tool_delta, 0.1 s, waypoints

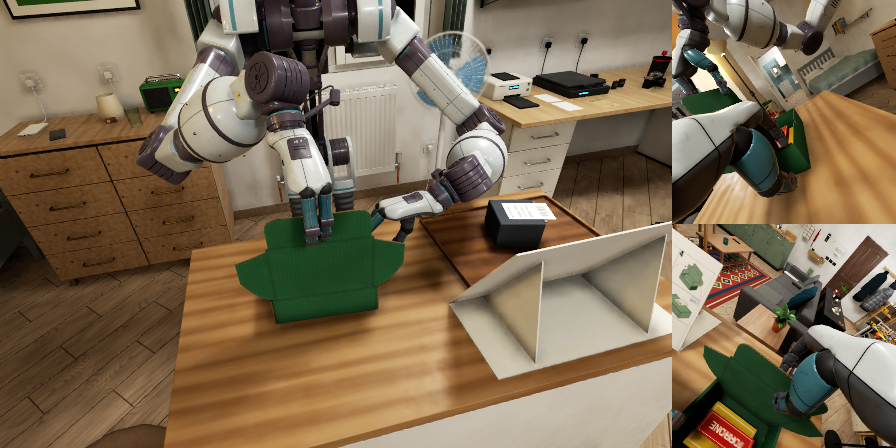R -59 383 547, -2 100 3, 27 3 -96, 36, tips 22 30 153, 30 86 155, 6 86 154. L 73 561 699, -40 91 -11, 88 41 25, 51, tips 21 -23 153, 29 -93 155, 6 -94 154. Base. Camera 640, -3 57 82, 100 5 0

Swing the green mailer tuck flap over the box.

R500500500500500500490t500506500i500495500m500496500 L500502505499500500499t500500500i500500500m500501501 B499499500
